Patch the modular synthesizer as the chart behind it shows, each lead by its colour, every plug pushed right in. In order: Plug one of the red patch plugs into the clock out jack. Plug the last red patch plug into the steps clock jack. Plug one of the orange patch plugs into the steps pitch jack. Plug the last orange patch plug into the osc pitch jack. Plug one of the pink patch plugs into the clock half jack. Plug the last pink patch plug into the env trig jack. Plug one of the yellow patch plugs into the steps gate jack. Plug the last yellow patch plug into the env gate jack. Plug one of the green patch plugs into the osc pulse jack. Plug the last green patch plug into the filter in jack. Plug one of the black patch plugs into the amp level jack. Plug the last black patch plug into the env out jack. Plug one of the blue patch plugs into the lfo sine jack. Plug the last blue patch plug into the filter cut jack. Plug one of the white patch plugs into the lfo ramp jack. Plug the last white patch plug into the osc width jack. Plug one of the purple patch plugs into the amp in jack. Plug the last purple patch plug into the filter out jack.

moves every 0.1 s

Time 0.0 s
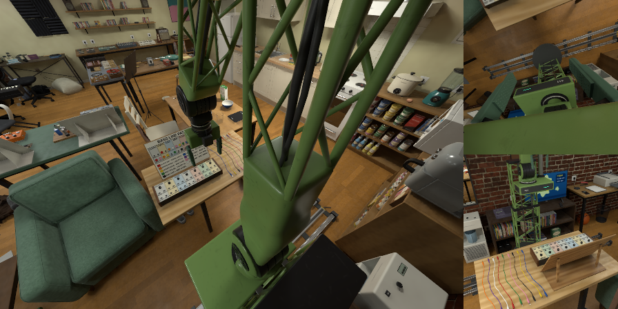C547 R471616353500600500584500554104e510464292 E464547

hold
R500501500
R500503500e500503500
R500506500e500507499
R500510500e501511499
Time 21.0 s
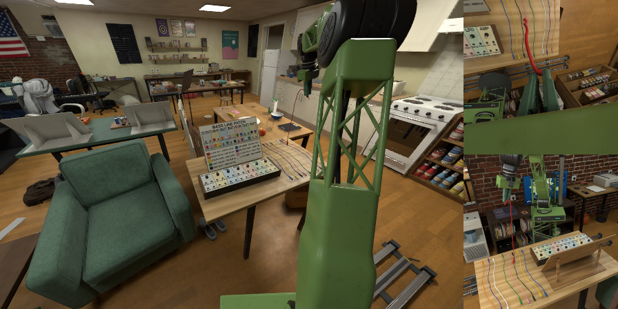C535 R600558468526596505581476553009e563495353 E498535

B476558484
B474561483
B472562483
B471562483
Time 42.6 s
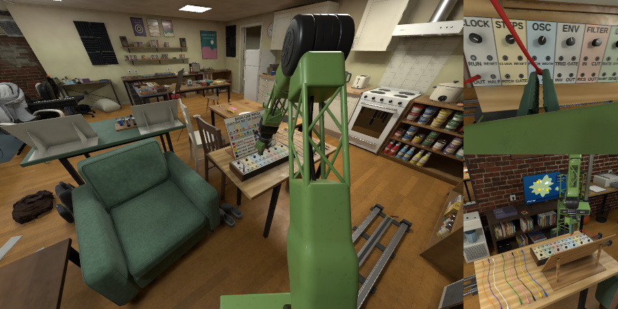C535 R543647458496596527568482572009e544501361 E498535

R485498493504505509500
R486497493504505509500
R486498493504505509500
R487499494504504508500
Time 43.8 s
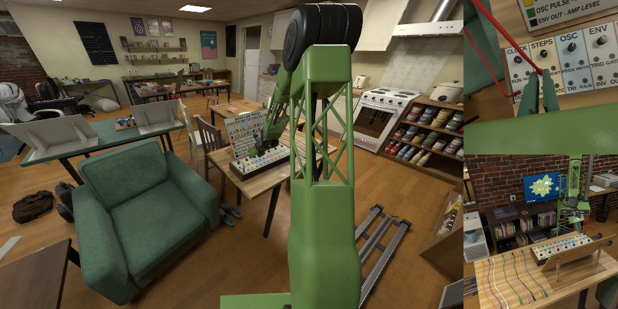C535 R525648452471583547585499553009e543498358 E498535

R494517503
R497518503
R499513502
R500506501
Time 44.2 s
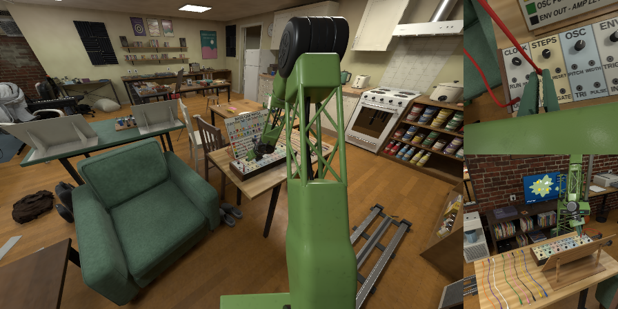C535 R523654453470582549585500552009e542502363 E498535

R500503500
hold
hold
hold
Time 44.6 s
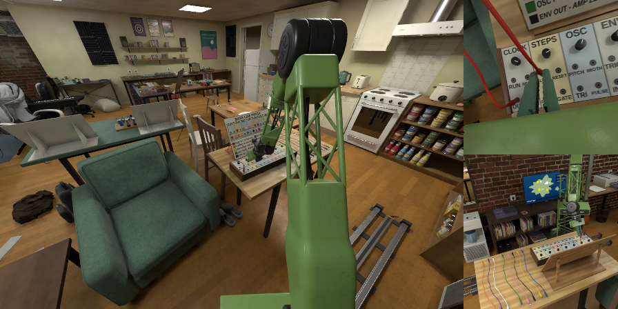C535 R523655453470582549585500552009e542503364 E498535

hold
R500501500
R500503500
R500505500
R500505500
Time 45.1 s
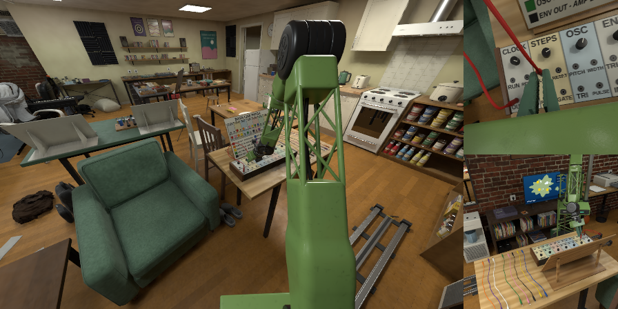C535 R523656453470582549585500552009e542504365 E498535

R500505500
R500505499
R500505500
R500506500
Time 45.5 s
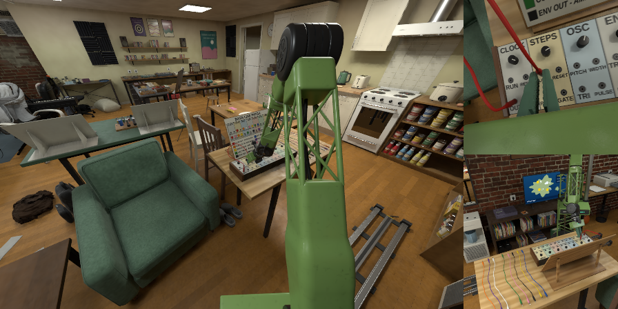C535 R523658453470582549585500552009e542505366 E498535

R500507500
R500507500
R500508500
R500509500
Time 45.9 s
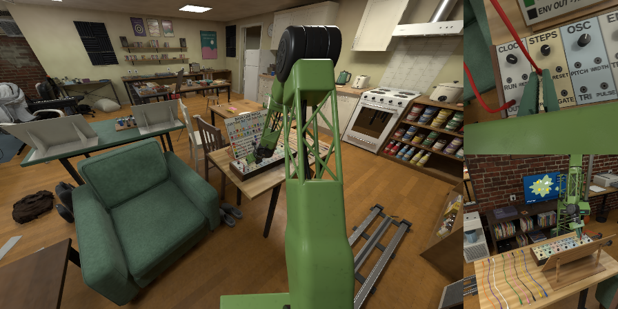C535 R523660453470581550585500552009e542506368 E498535

hold
R500503500499500500500
R500501500
hold
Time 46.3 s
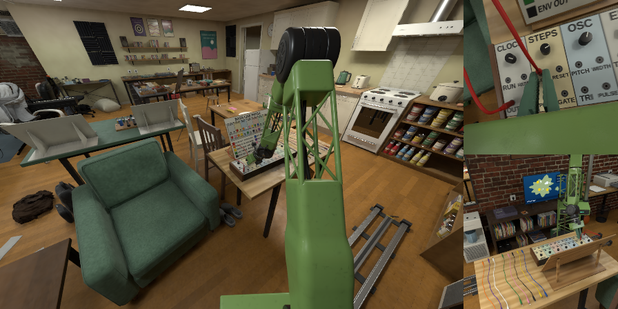C535 R523660453470582549585500552009e542506368 E498535

hold
R500501500500500500510
R500501500500500500509
hold
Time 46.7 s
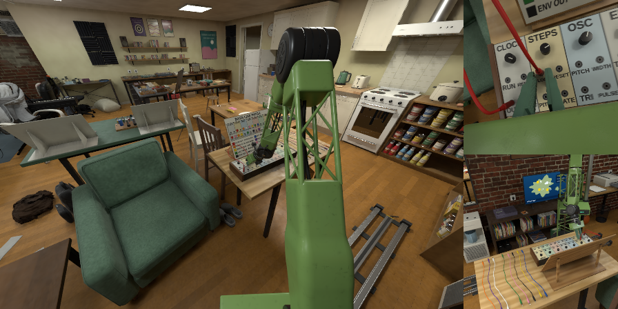C535 R523661453470582549585500552018e542506368 E498535

hold
R500498499
R502494496
R506487491
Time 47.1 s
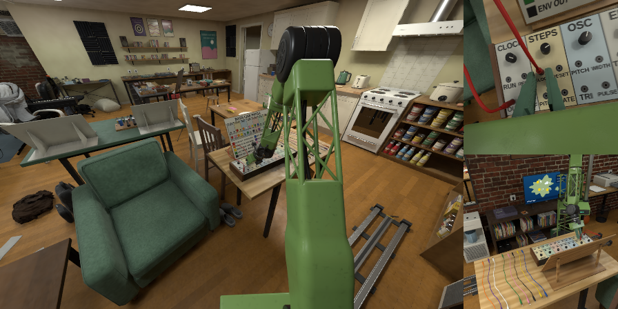C535 R523660452470582549585500552018e542505367 E498535

R510478483
R515468475499501499500
R519463468
R519466471498500499500
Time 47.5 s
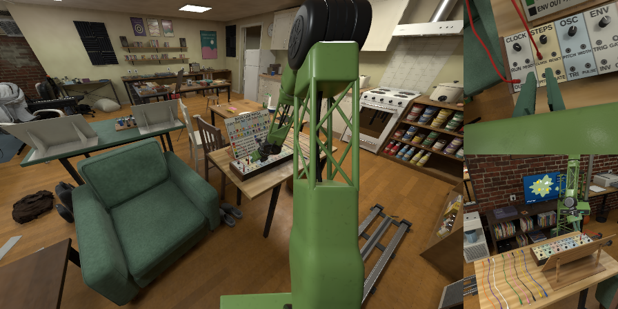C535 R530647442471582549586500551018e546495353 E498535

R514476481496499498500
R509484490495499497500
R508486493495499497500
R508485493495499497500
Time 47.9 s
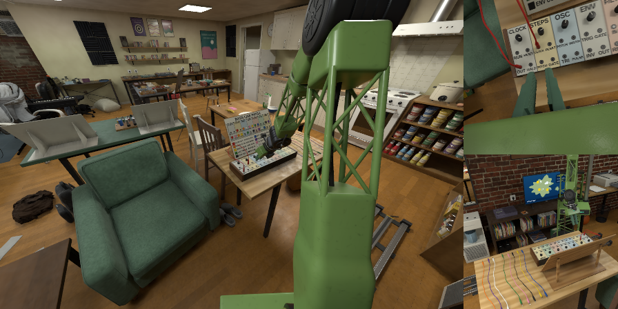C535 R534638436473586543585500553018e547489342 E498535

R507486494495500497500
R505489497494500496500
R504491499494499496500
R504492500494499496500
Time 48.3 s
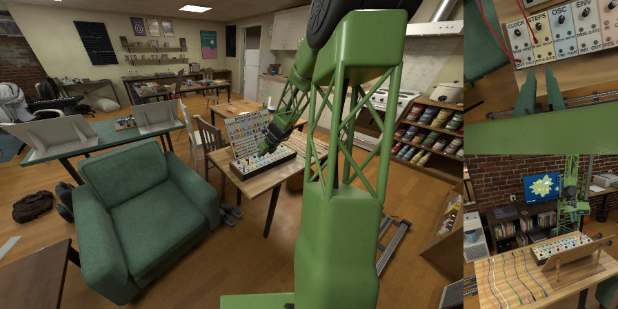C535 R537633434477591536585500553018e547486337 E498535

R505491499494499496500
R505491499494499496500
R505491499494500496500
R504491500493500496500
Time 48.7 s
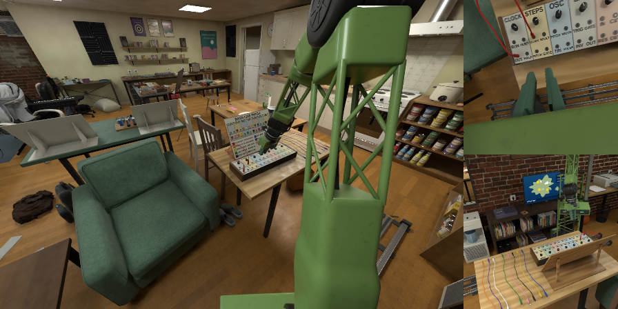C535 R539629433482595528584500554018e546486336 E498535

R504491500493499496500
R503495500496499497500
R501499500
hold
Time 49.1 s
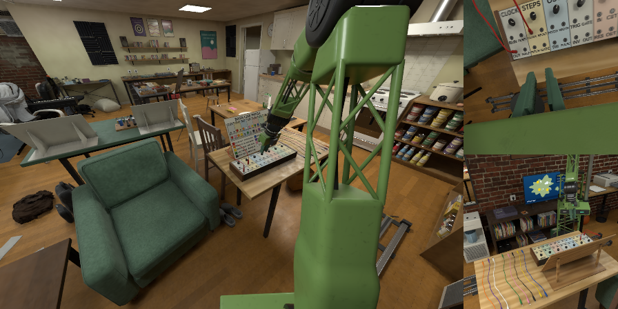C535 R540626433486597521584500555018e546486336 E498535

hold
hold
B502496500
B507490500
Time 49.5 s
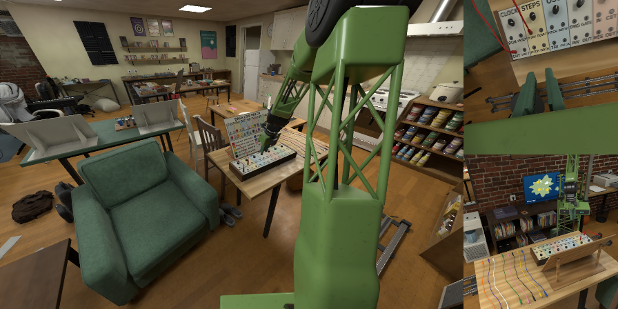C535 R540626434486597521584500555018e546486336 E498535

B512482500
B515474501
B520468501
B524462501
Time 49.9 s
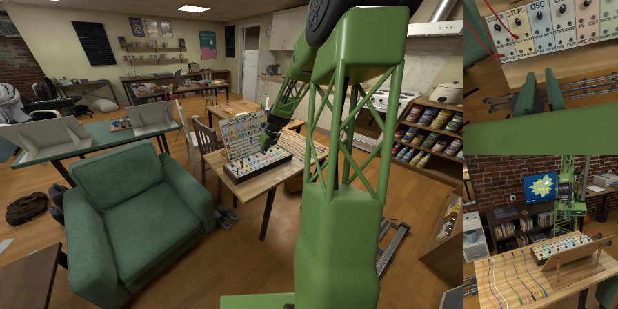C535 R540626434486597522584500555018e546486336 E498535

B527456501
B530452501
B532448501
B534445501
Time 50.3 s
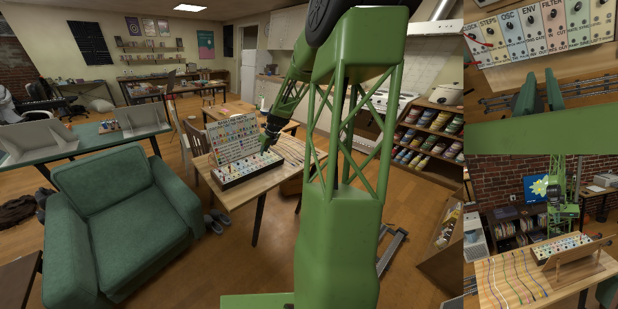C535 R540626434486597521584500555018e542486334 E498535

B535442502
B536441502
B537441501
B536441501
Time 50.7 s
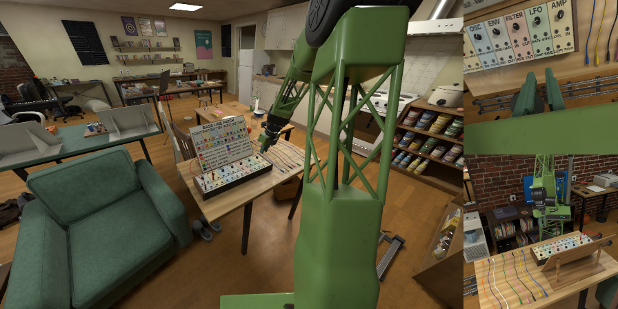C535 R540626433486597521584500555018e542486334 E498535

B534442502
B533445502
B532449501
B529452501
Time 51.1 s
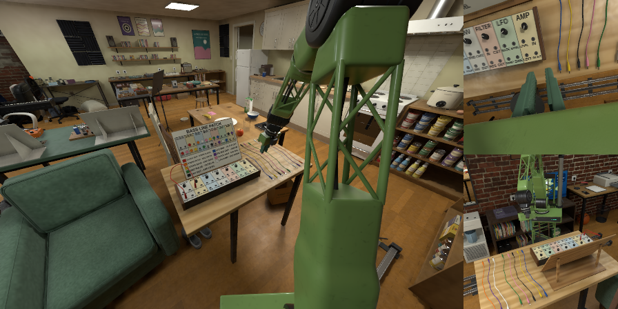C535 R540626433486597521584500555018e546486336 E498535

B525457501
B522463501
B518470500
B514477500
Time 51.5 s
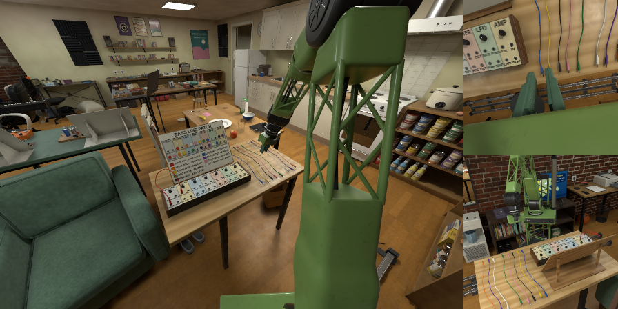C535 R540626434486597521584500555018e544486335 E498535

B510484500
B505491501
hold
hold
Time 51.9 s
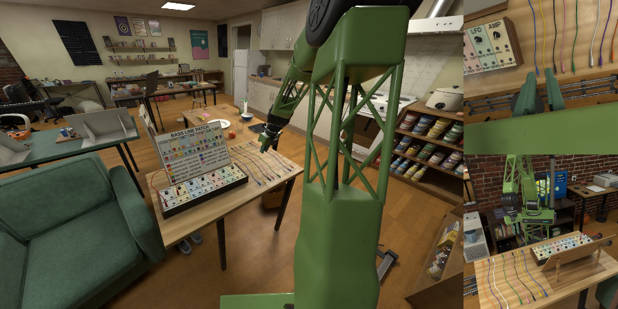C535 R540626434486597521584500555018e546486336 E498535

R500500500
hold
hold
R505504503497500498504
R512509507494500496500
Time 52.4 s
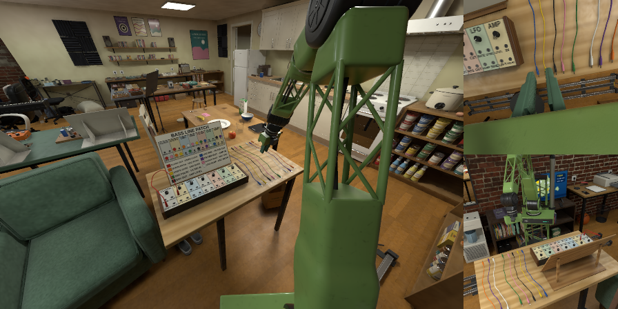C535 R541627434487597520584500555022e546486337 E498535

R522517515489500492500
R531522519484500489500
R536528524481500487500
R540528525480499486500
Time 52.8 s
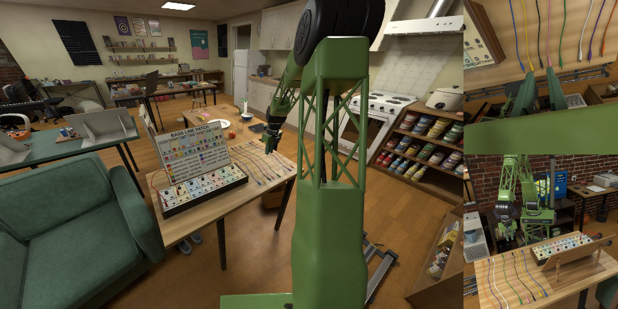C535 R553636441501600498583500555022e548497355 E498535

R540527525480499485500
R538526524480500486500
R536524523481500486500
R536523523481499486500
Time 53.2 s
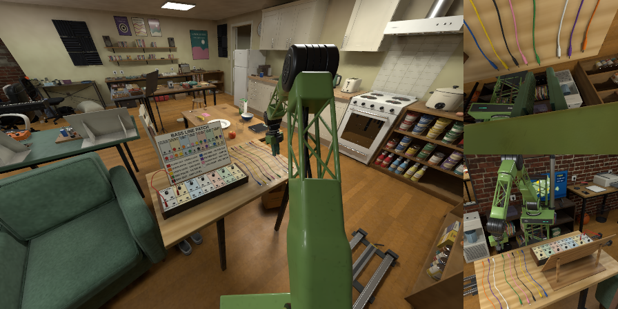C535 R570647452520593469583500556022e550517380 E498535

R535522523481499486500
R535522523482500487500
R533520522483500487500
R526515517486499490500
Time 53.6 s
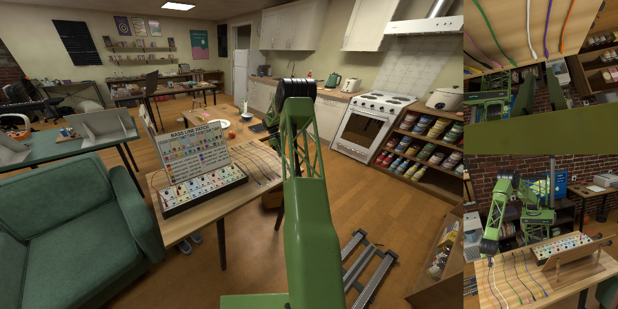C535 R585655462536576446583500556022e554542401 E498535

R516510511490499493500
R509504505
hold
R501500499499500499500
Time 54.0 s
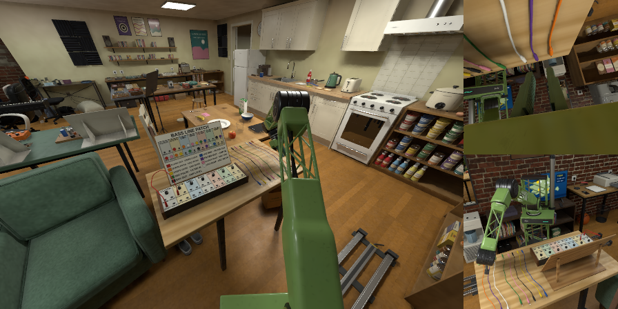C535 R589658465541569440582500557022e555551406 E498535

hold
R500501500500500500500
hold
R506503497499500499500
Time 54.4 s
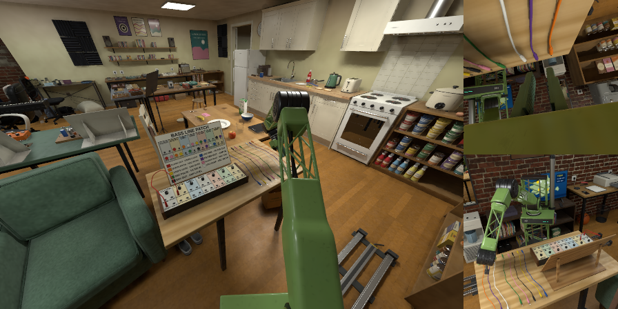C535 R590658465541568440582500557022e555551407 E498535

R513508493497500498500
R524514486495500497500
R533520481493500495500
R530524484494500495500
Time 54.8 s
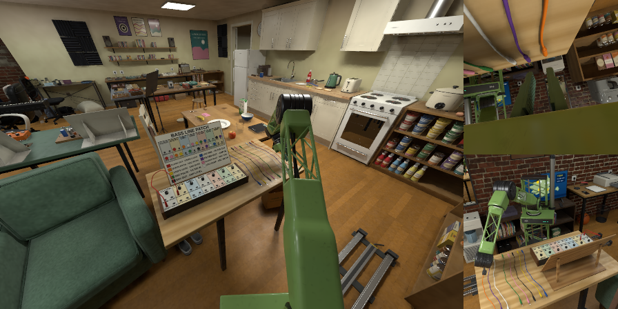C535 R599664459544562435583500556022e560555409 E498535

R519525489496500497500
R509518495498500499500
R503512499
R500507500
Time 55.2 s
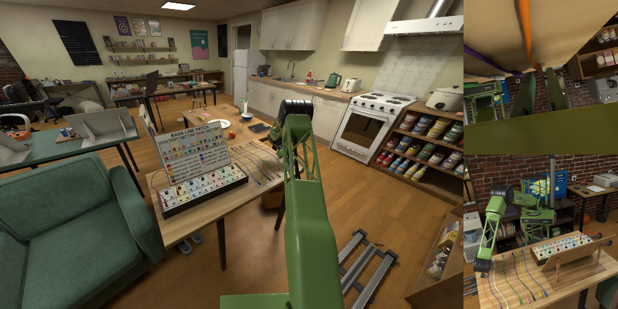C535 R605672456546558432583500556022e563561411 E498535

hold
hold
R497501501500500500496
R496503503500500499478
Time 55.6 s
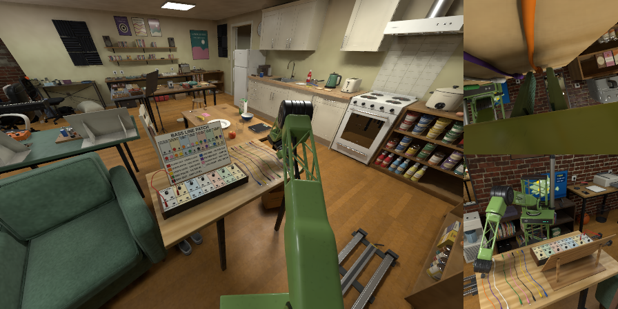C535 R605673456546558433583500556022e563561412 E498535

R497502502
hold
hold
hold
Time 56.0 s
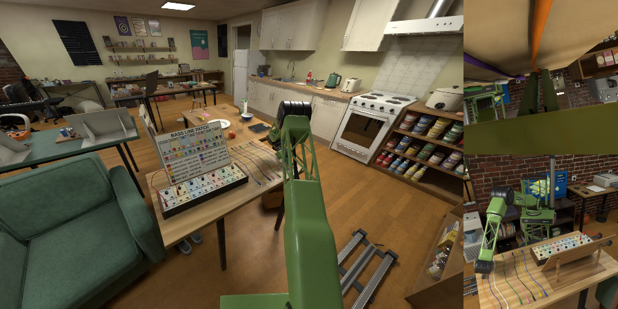C535 R603674456546557433583499556009e562562412 E498535

hold
R500496501
R500491501
R498482502501500501500
R496474507502500501500
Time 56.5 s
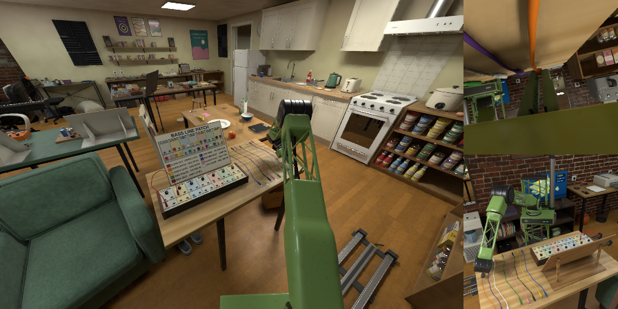C535 R603670457546558433583500556009e562559411 E498535

R489466518506500503500
R482462530510499505500
R476458539514498507500
R473458545516498508500
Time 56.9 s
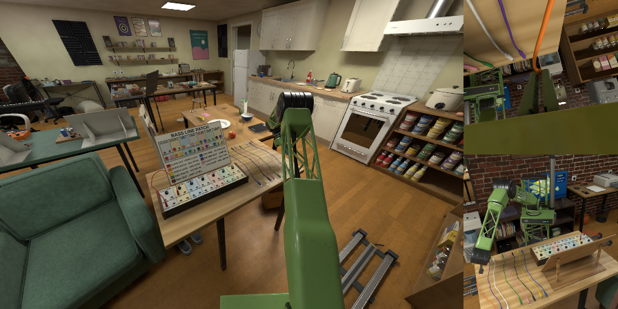C535 R596653469543570442582497557009e558551406 E498535

R471457548517499507500
R470457550518498507500
R470456551519497506500
R471455552520496505500
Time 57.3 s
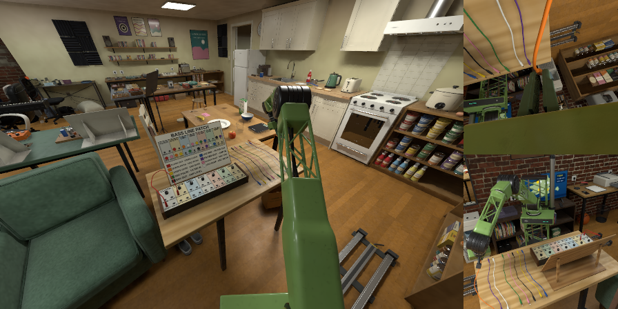C535 R583634491536586464581490558009e552545403 E498535

R470456553520496504500
R470455553521496504500
R471454552521496503500
R472454550521495503500
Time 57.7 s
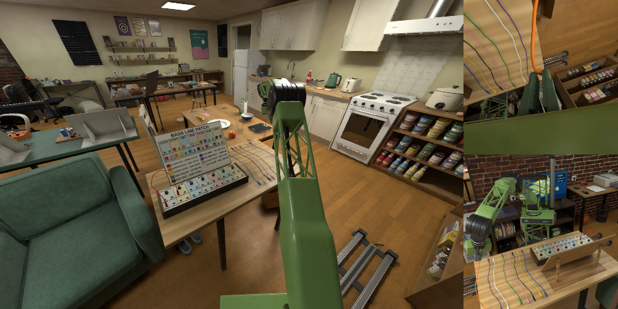C535 R571614514532594494578477558009e546544403 E498535

R475455544520495502500
R479455536518496501500
R481457527516496501500
R485460518513496500500
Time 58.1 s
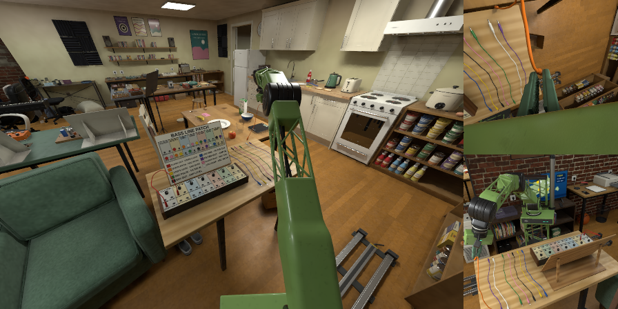C535 R561594529530593520575464555009e542542401 E498535

R490461506511497500500
R493463497508498500500
R497464486505498501500
R500468478
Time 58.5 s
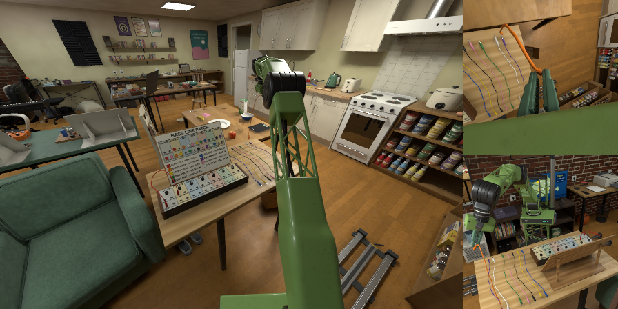C535 R558578529529590533573457553009e541531393 E498535

R505471467498499501500
R507474458496499501500
R511478450494499501500
R513481445491500501500
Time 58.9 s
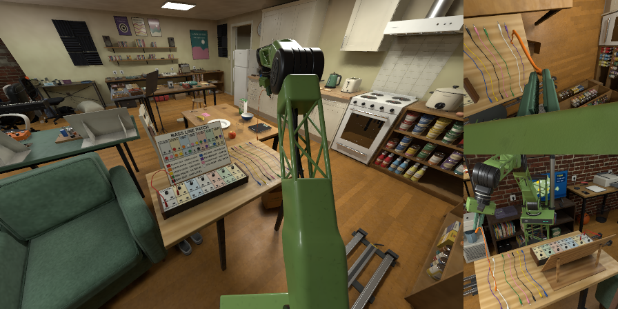C535 R560566511527592529573460556009e543514377 E498535

R514485446490500501500
R513487450491500501500
R511488454492500501500
R510491459492500501500
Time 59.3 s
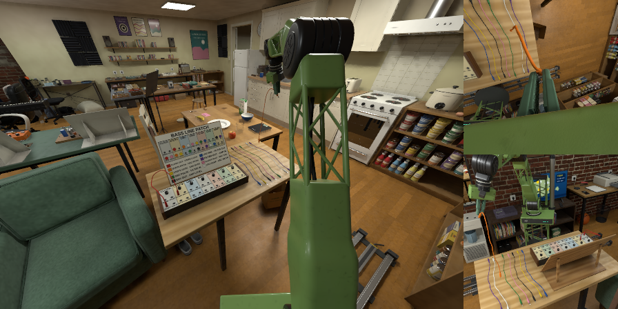C535 R566560489526595518573469561009e546502362 E498535

R509494466493501501500
R508494471494501501500
R506496477495500500500
R505498482497500500500
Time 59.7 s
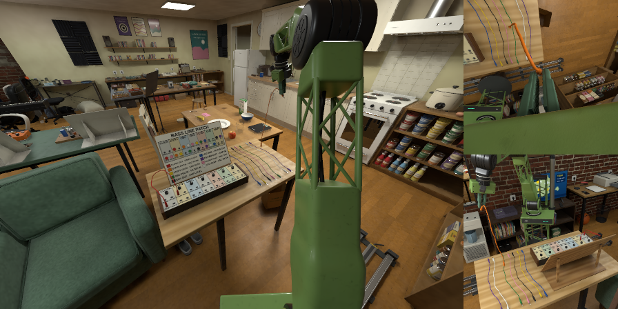C535 R569558476525596510574475563009e547496354 E498535

R503500488498500500500
R502500493
R501499497499500500500
hold
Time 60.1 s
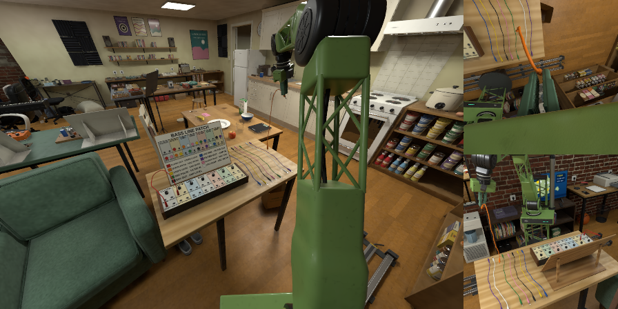C535 R570558472525597508574476563009e548494352 E498535

hold
hold
R500500500
B499503500
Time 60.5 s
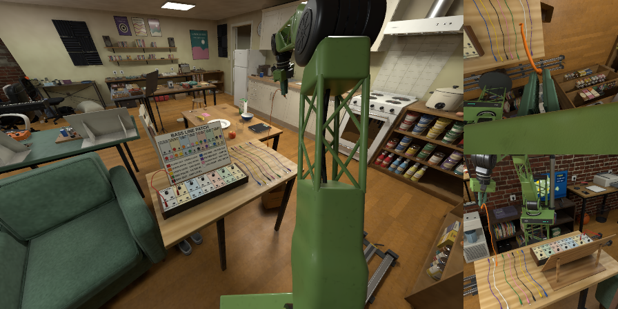C535 R570558472525597507574476563009e548495352 E498535

B495508498
B490516496
B486524495
B481532494
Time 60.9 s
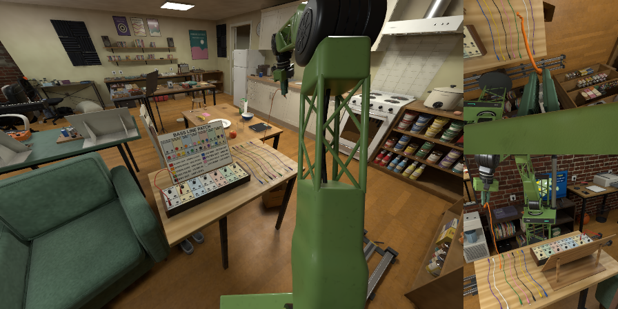C535 R570558472525597507574476563009e548495352 E498535

B477538492
B473544490
B470548489
B467552488
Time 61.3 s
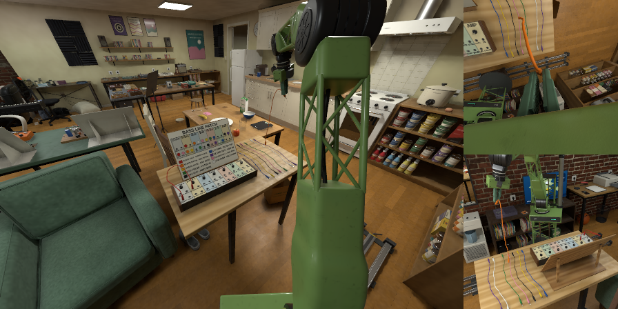C535 R570558472525597507574476563009e548495352 E498535

B464555488
B462556488
B462557488
B462557487
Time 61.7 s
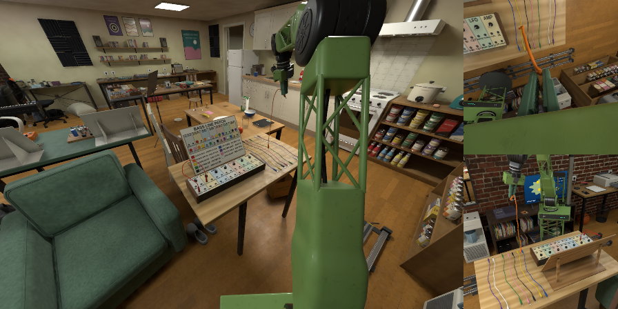C535 R570557472525597508574476563009e545495350 E498535

B461555487
B462552488
B465548489
B467544490
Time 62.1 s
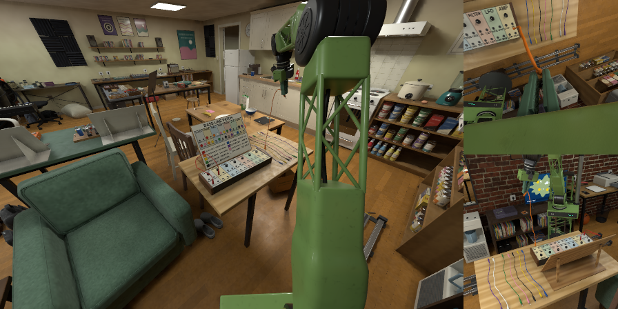C535 R570558472525597508574476563009e548495352 E498535

B470539491
B475533492
B480526494
B485519495
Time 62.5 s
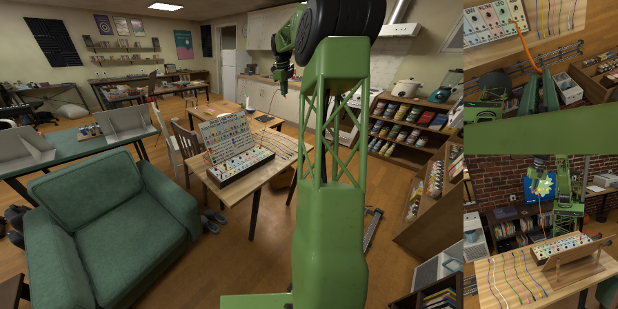C535 R570558472525597508574476563009e548495352 E498535

B490512497
B495505499
hold
hold
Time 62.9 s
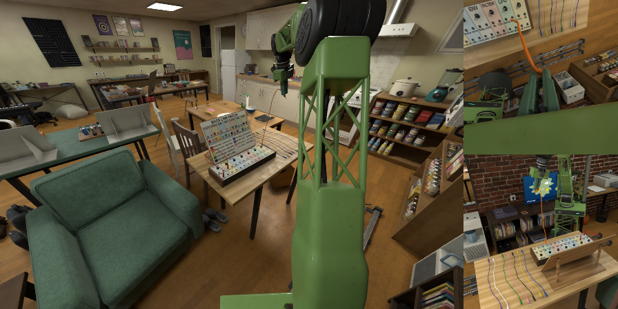C535 R570558472525597508574476563009e548495352 E498535

hold
hold
hold
hold
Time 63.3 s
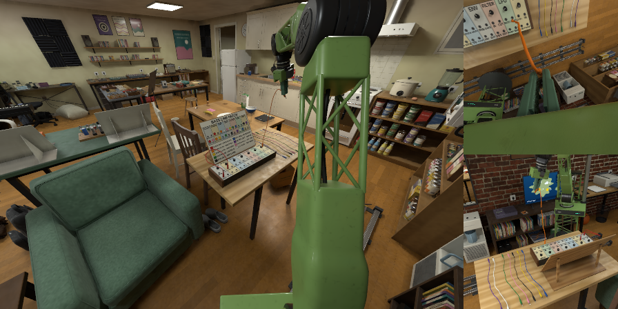C535 R570558472525597507574476563009e548495352 E498535

hold
hold
hold
hold
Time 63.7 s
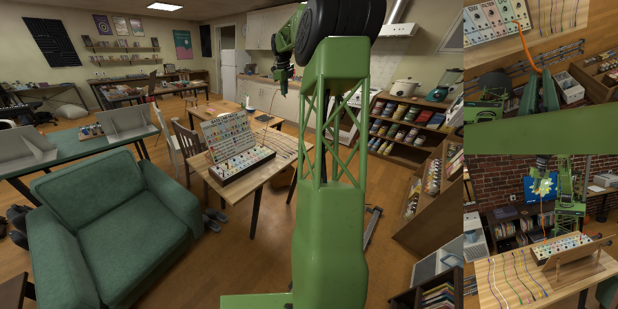C535 R570558472525597507574476563009e548495352 E498535

hold
hold
hold
hold
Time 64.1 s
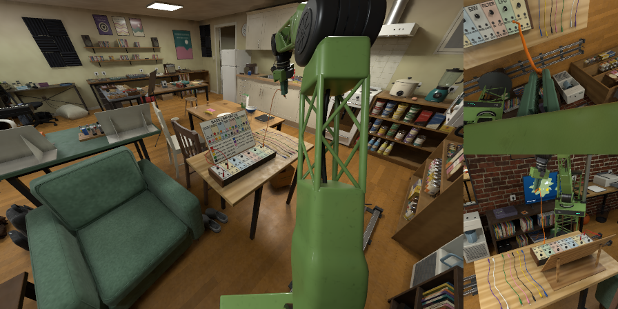C535 R570558472525597507574476563009e548495352 E498535

hold
hold
hold
hold
